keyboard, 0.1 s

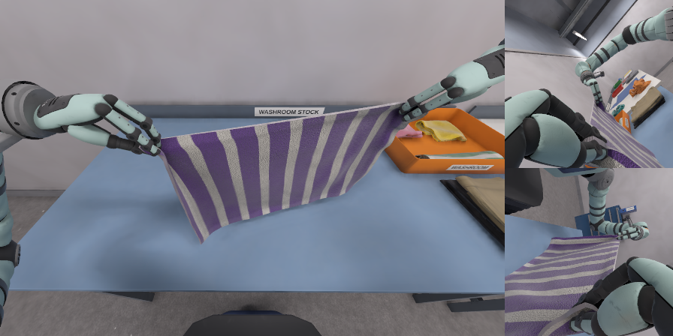R 286 159 279, -29 88 39, -92 -13 -37, 0, tips 12 32 105, 18 43 106, 4 41 106. L -146 160 186, 61 79 9, -78 62 -11, 0, tips 13 -35 105, 18 -42 105, 3 -40 106. Base. Head 0 35. Camera 1291, 0 74 67, 100 0 0

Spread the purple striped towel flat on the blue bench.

-
